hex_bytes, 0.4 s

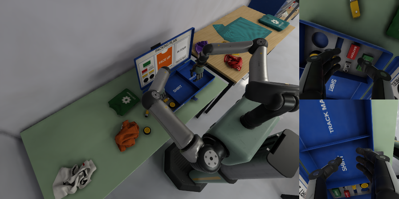R 419 903 791, 1 100 -1, 53 -1 -85, 34, tips 0 -27 145, 23 25 147, 0 25 147, -23 25 147. L 91 944 609, -1 100 1, -82 -1 57, 41, tips 0 30 145, 23 -29 147, 0 -29 147, -23 -29 147. Base. Camera 1053, 2 85 52, 100 -3 0

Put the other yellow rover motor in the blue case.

8047FE803800800800BBC800800800800800800800800800800800800B3C82E8607ED7FB5C9AAB800800800800800800800800800800800800800800800
